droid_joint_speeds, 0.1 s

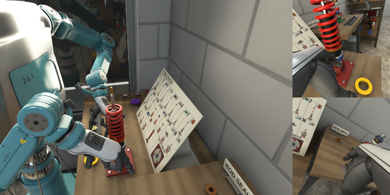R joints 17 17 -5 134 17 -102 23, 439 -220 920, 0 14 -99, 100 -4 0, 72, tips 15 -12 123, 16 105 124, 6 44 74. L joints 55 50 -97 128 16 -37 85, 306 36 815, -25 -47 -85, -89 45 1, 48, tips 15 -4 124, 15 -90 125, 6 -44 74. Torso joints 303. Base. Camera 573 -535 1329, -10 85 -51, 99 12 0

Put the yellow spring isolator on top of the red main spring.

[0.00, 0.00, -0.01, 0.00, -0.01, 0.00, 0.00, 0.25, 0.000, 0.000, 0.000, 0.000, 0.000, 0.000, 0.000, 0.000, 0.000, -0.23, -0.29, -0.02, -0.30, -0.27, -0.07, -0.05, 0.50, 0.000, 0.000, 0.000, 0.000, 0.000, 0.000, 0.000, 0.000, 0.000, 0.000, 0.000, 0.000, 0.00]
